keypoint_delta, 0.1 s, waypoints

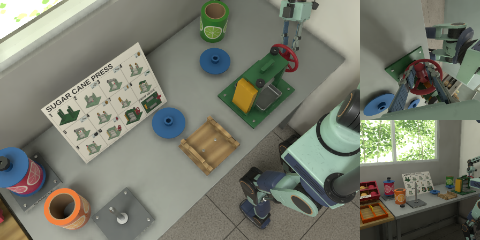R 411 1061 760, -3 76 -65, 58 -52 -63, 33. Base. Camera 1982, 0 91 41, 100 1 0

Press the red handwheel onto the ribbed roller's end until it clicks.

R500500500506493493493505508 B500500500
